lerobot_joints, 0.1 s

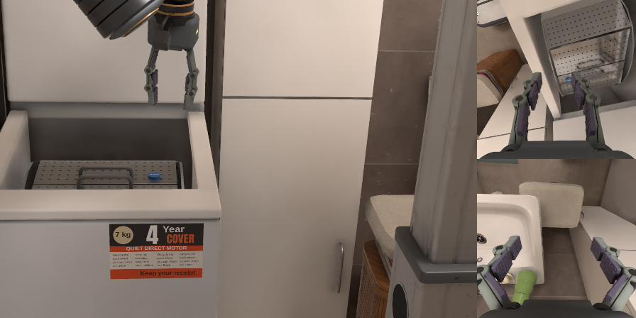R joints 25 0 89 0 -115 0, 532 -215 1016, 0 0 -100, 0 100 0, 106. L joints -15 51 114 46 -87 5, 381 374 961, 7 3 -100, 23 97 4, 49. Torso joints 871. Camera -917 410 1408, 91 -11 -40, -10 -99 4
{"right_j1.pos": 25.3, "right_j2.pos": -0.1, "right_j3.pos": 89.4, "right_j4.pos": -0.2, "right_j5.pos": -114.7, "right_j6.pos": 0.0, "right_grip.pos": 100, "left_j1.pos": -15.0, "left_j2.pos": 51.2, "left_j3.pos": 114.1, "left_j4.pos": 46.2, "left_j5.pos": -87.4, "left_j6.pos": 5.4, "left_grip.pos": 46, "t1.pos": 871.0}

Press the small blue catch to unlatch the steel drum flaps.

{"right_j1.pos": 25.3, "right_j2.pos": -0.1, "right_j3.pos": 89.5, "right_j4.pos": -0.2, "right_j5.pos": -114.7, "right_j6.pos": 0.0, "right_grip.pos": 100, "left_j1.pos": -10.3, "left_j2.pos": 43.9, "left_j3.pos": 106.1, "left_j4.pos": 38.6, "left_j5.pos": -84.1, "left_j6.pos": -13.5, "left_grip.pos": 17, "t1.pos": 871.0}
